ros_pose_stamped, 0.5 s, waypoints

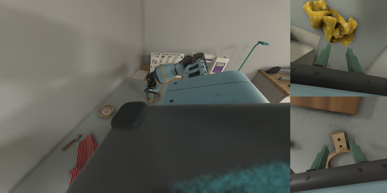R 274 -697 45, 0 1 -100, 100 -1 0, 52. L 391 266 217, 1 0 -100, 99 16 0, 38. Base. Head -70 40. Camera 110 -80 604, 26 -72 -65, -94 -34 0
right_pose: {position: {x: 0.2740, y: -0.6970, z: 0.0451}, orientation: {x: -0.712, y: -0.703, z: -0.003, w: 0.001}}
right_gripper: {position: 0.0519}
left_pose: {position: {x: 0.3908, y: 0.2664, z: 0.2167}, orientation: {x: 0.647, y: 0.763, z: 0.000, w: 0.003}}
left_gripper: {position: 0.0383}
base: {forward: 0.0000, left: 0.0000, turn_left: 0.000}
head: {pan: -1.228, tilt: 0.703}

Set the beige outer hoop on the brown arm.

right_pose: {position: {x: 0.2779, y: -0.6965, z: 0.0159}, orientation: {x: -0.712, y: -0.703, z: 0.001, w: 0.001}}
left_pose: {position: {x: 0.3907, y: 0.2667, z: 0.2166}, orientation: {x: 0.647, y: 0.763, z: 0.000, w: 0.003}}
base: {forward: 0.0001, left: -0.0001, turn_left: 0.000}
head: {pan: -1.225, tilt: 0.704}
